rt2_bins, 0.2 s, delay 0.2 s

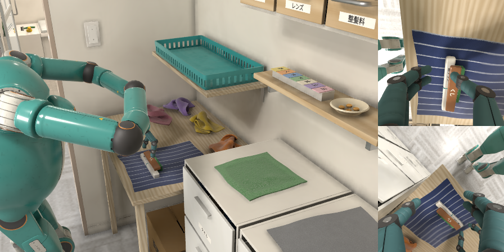R 387 -147 167, 0 0 -100, -78 63 0, 83, tips 0 -49 146, 12 52 147, -12 52 147. L 434 70 72, 0 0 -100, 100 1 0, 36, tips 0 27 146, 12 -26 146, -12 -26 146. Base. Camera 87 -1371 868, 34 84 -43, 92 -39 -3

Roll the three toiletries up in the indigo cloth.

0 128 135 117 128 128 148 123 128 131 128 128 127 128 128 127 128 124 134 128 128 128 128 185 128 127 128 128 128 128 128 128 128 128 128 128
